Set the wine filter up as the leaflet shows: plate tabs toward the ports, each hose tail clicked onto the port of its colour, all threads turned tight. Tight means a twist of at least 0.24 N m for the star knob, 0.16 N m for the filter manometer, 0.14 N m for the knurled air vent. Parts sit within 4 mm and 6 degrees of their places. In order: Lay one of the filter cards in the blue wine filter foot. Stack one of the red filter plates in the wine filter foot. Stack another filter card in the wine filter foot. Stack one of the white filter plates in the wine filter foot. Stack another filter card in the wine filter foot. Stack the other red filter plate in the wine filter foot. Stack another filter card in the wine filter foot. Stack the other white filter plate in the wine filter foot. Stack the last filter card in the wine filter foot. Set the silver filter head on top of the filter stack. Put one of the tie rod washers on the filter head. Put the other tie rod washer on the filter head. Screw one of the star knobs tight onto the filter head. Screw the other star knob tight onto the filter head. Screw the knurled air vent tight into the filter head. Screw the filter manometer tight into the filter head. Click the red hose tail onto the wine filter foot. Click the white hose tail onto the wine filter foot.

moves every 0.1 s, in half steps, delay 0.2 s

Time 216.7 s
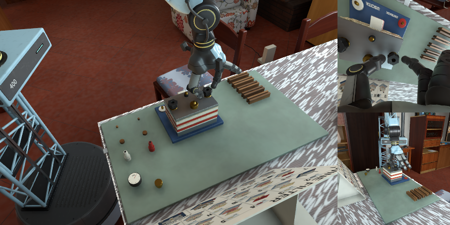C546 R522634405508600506572490569042t500466676i530622659m500531678r470625657e433486393

R501502497500398500500
R500502500501396502500
R502500499501394502500
R502500499501394502500
R500500500500398500500
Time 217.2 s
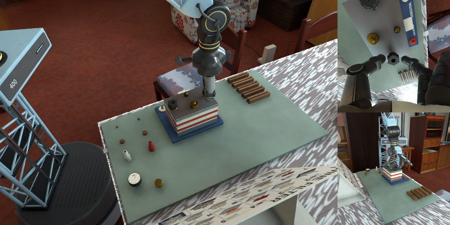C546 R522634405500600509489492599042t500466676i530622659m500531678r470625657e435493378

R501500502500406500500
R501500502500418500500
R500500500500434500500
R498502501500456500500
R498502501500478500500
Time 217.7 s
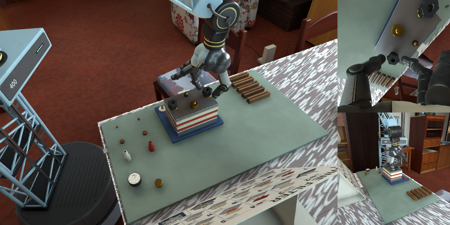C546 R522634405493600505418492557042t500466676i530622659m500531678r470625657e438500369

R500500500
hold
hold
R500500500500502500500t500501500i500503497m500499500
Rt500504500m500495500
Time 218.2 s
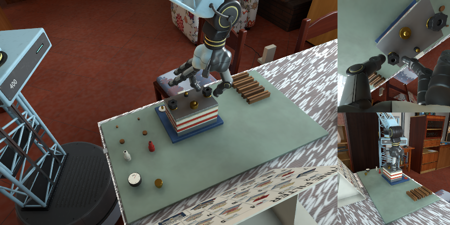C546 R522634404492600503408492538042t500466676i530622659m500531678r470625657e438502367

R500500500500502500500t500508500m500492500
Rt500510500i500503497m500495500
R500498500500502500500t500504500m500495500
R500498500500504500500t500499500m500499500
R498500501500518500500t500510496i500502498m500483494r500497503
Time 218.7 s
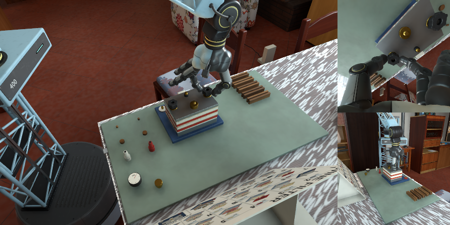C546 R522634404492600503408492539029t500472676i530621660m500525678r470625657e438502367

R498500501500536500500t500522491i500498501m500468485r500493506
R500500500500560500500t500530487i500495504m500458477r500493506
R500498500500578500500i500493505m500460479r500492506
R500498500500592500500i500495504m500459479r500492506
R497498499500600500500i500497502r500492506
